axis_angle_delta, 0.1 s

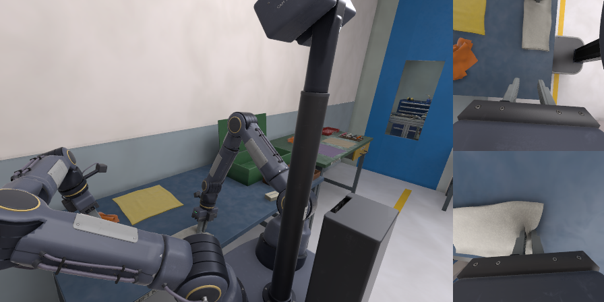R 447 -121 816, 1 24 -97, -1 -97 -24, 11. L 471 276 1052, 0 -34 -94, -100 1 0, 38. Base. Camera -239 452 1523, 66 -68 -33, -70 -71 6

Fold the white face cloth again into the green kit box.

right position: 0.0 0.1 -0.3; rotation: -0.52 0.79 0.34 0.1; gripper: 0.5
left position: 0.0 0.0 0.0
base: 0.0 0.0 0.0
